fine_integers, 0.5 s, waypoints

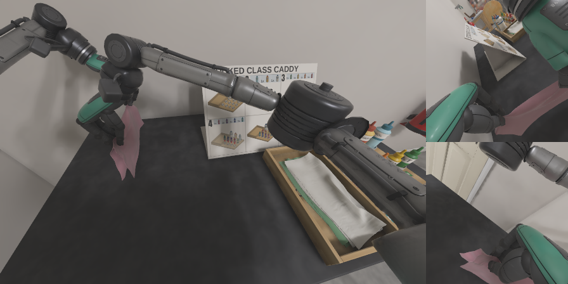R 482 193 138, 1 0 -100, -7 100 0, 0, tips 15 35 124, 20 49 125, 4 47 125, -13 47 122, -28 49 110. L 657 196 161, 1 -1 -100, -6 100 -1, 0, tips 15 -39 126, 23 -52 126, 4 -51 126, -12 -47 122, -28 -49 109. Base. Head -9 31. Camera 183 -13 400, 71 -13 -69, -15 -99 3
48162,19265,13808,-1053,31336,22,0,1534,3451,12426,2026,4892,12508,391,4652,12526,-1259,4665,12190,-2785,4940,10958,65709,19560,16107,-970,31341,-213,0,1506,-3891,12602,2274,-5187,12615,401,-5107,12615,-1243,-4681,12176,-2772,-4905,10921,0,0,0,-1516,5493

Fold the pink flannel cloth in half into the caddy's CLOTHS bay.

48183,19293,13792,-1052,31337,20,0,1639,5225,11810,1967,3960,12159,402,4258,12339,-1258,4656,12189,-2771,4982,10956,65784,19552,16038,-969,31341,-212,0,1729,-6312,11717,2036,-3996,12173,457,-4412,12245,-1240,-4737,12171,-2797,-4850,10927,-2945,-4674,-68,-1524,5496
